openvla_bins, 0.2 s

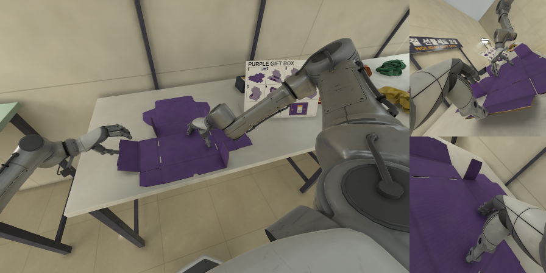R -32 12 784, -2 67 74, -73 -52 45, 104, tips 8 -13 131, 25 113 135, 6 113 135, -11 113 132. L -340 30 666, 50 23 83, -60 79 15, 73, tips 11 -2 133, 25 -91 135, 7 -91 135, -11 -92 131. Base. Head -27 46. Camera 1387, 0 -70 -72

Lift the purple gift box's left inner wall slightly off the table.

128 128 128 128 128 128 233 128 128 128 128 128 128 128 128 128 128 128 128 137 120 124 128 128 128 126 129 125 128 128 128 128 128 128 128 128 128 128 128 128 128 128 128
